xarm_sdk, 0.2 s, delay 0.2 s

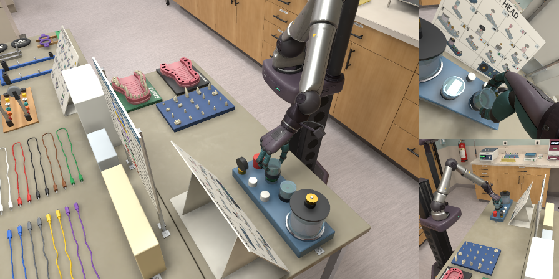R 369 444 121, 0 0 -100, 100 9 0, 45, tips 14 15 124, 24 75 125, 6 75 125, -10 43 56, -22 42 51. Base. Camera 793 1080 923, -23 -70 -67, -94 35 -5
arm.set_servo_cartesian([369.0, 443.6, 120.7, 180.0, 0.0, 95.0])
arm.set_gripper_position(395)
arm.move_thumb(14.2, 15.2, 124.2)
arm.move_index(24.0, 75.0, 125.0)
arm.move_middle(5.9, 74.7, 125.2)
arm.move_ring(-10.5, 43.3, 55.6)
arm.move_little(-22.2, 42.1, 51.0)
base.move(0.0, 0.0, 0.0)

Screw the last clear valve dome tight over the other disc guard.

arm.set_servo_cartesian([369.0, 444.0, 104.1, 179.9, 0.0, 95.1])
arm.set_gripper_position(266)
arm.move_thumb(15.6, 37.2, 120.3)
arm.move_index(22.7, 63.4, 122.9)
arm.move_middle(5.7, 64.6, 122.7)
arm.move_ring(-10.7, 43.7, 55.3)
arm.move_little(-21.5, 41.2, 50.7)
base.move(0.0, 0.1, 0.0)
